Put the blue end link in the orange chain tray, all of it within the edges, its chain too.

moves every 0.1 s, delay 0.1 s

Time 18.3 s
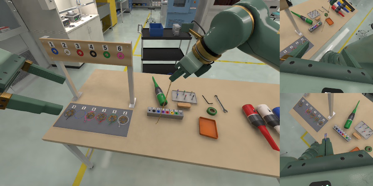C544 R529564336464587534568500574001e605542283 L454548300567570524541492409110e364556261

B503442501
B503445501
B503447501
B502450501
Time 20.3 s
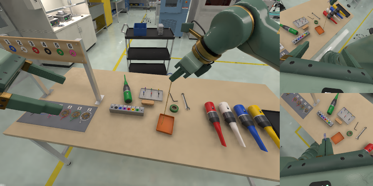C544 R529564336464587534568500573001e608542283 L454548300567570524541492409110e368556261

hold
hold
hold
hold
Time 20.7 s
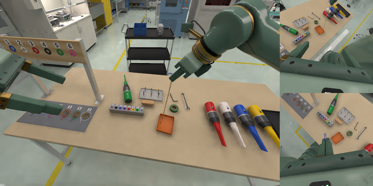C544 R529564336464587534568500574001e608542283 L454548300567570524541492409110e368556261

hold
hold
hold
hold
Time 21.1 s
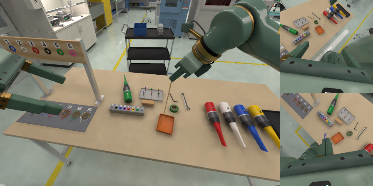C544 R529564336464587534568500573001e608542283 L454548300567570524541492409110e368556261

hold
hold
hold
R502500502
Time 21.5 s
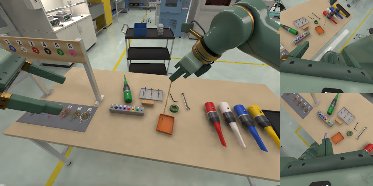C544 R529564336464587534568500573001e608542283 L454548300567570524541492409110e368556261

R504501504
R507503509501501501500
R510505513501502501500
R513507518501502501500
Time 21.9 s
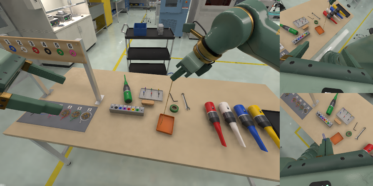C544 R531565339463586535568500573001e609542283 L454548300567570524541492409110e368556261

R514509520501502501500
R515512521502502502500
R515516521502503502500
R515520519
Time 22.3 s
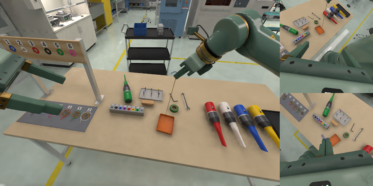C544 R537569347462585537570500571001e610545282 L454548300567570524541492409110e368556261

R513523517501502501500
R509525512
R505528507501501500500
R502530503501501500500
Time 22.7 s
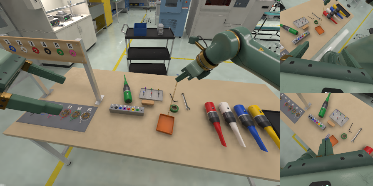C544 R542579354462584539572501569001e610551281 L454548300567570524541492409110e368556261

R501531500
R500533499
R500535499
R500536500
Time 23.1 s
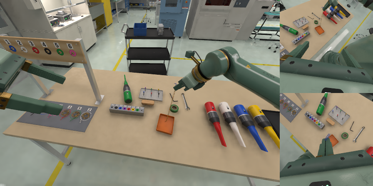C544 R542593354462584539573500569001e610558279 L454548300567570524541492409110e368556261

R500536499
R500536499
R500537499
R500537500
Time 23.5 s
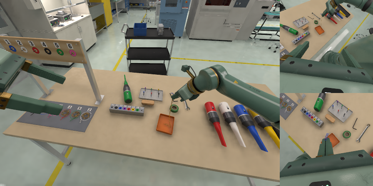C544 R542608354463584539572500569001e609565277 L454548300567570524541492409110e368556261

R500538500
R500538499
R500538499
R500537500
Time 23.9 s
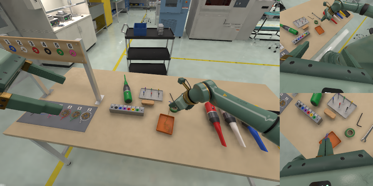C544 R542624354463584539572500569001e607573275 L454548300567570524541492409110e368556261

R500537500
R500537499
R501537499
R501536499
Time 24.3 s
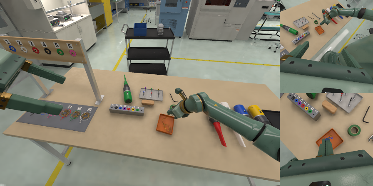C544 R542640354463584539572500569001e603580273 L454548300567570524541492409110e368556261

R500535499
R500534499
R501531499
R501526499
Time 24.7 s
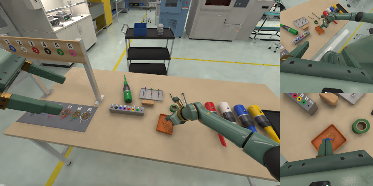C544 R542655354462584539572500569001e597586272 L454548300567570524541492409110e368556261

R501522499
R501517499
R501513499
R500509499
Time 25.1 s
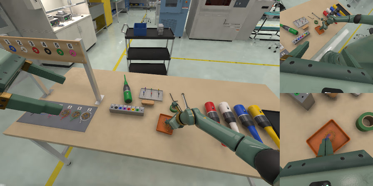C544 R543664354463584539572500569001e593590271 L454548300567570524541492409110e368556261

R500505500
R501502500
hold
hold
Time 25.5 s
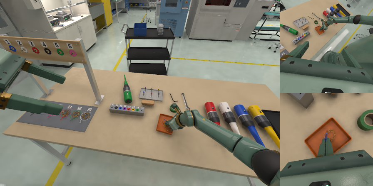C544 R543666354463584539572500569001e591591271 L454548300567570524541492409110e368556261

hold
hold
hold
hold
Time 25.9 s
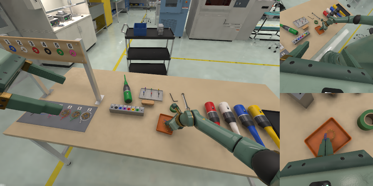C544 R543666354463584539572500569001e591591271 L454548300567570524541492409110e368556261

R500499500500500500525
hold
hold
hold
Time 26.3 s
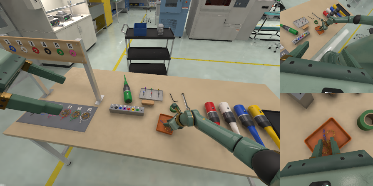C544 R543666354463584539572500569026e591591271 L454548300567570524541492409110e368556261

hold
R501496499
R502491497
R504483496500500500503
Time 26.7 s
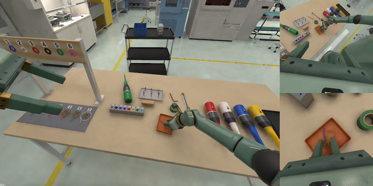C544 R543665353463584539572500569026e592591271 L454548300568570524541492409110e368556261

R505474494500500500513
R507464493
R508456491500500500513
R509451490
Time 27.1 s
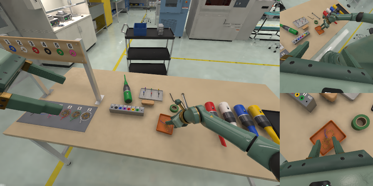C544 R545653351463584540573500569051e600587269 L454548300568570524540492409110e368556261

R509451489500499501508
R508458491
R505468494499500500500
R502482497499500500500
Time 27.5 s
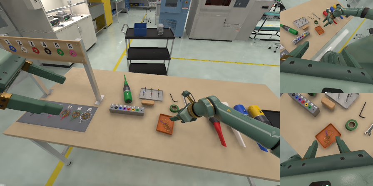C544 R549634347462583540572499569060e611579267 L454548300568570524540492409110e368556261

R501493499
R500499499
hold
hold
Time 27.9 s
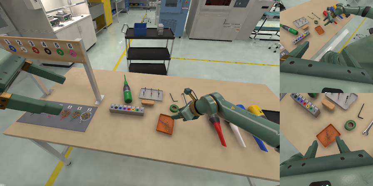C544 R549631347462584540573500569060e612576267 L454548300567570524541492409110e368556261

hold
hold
hold
hold
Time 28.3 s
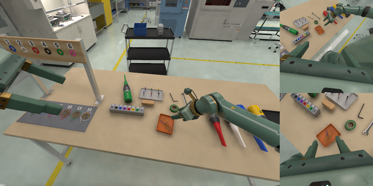C544 R549631347462584540572500569060e612576267 L454548300567570524541492409110e368556261

hold
hold
hold
hold
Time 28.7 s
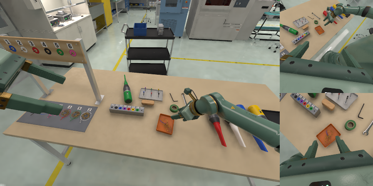C544 R549631347462584540572500569060e612576267 L454548300567570524541492409110e368556261

done
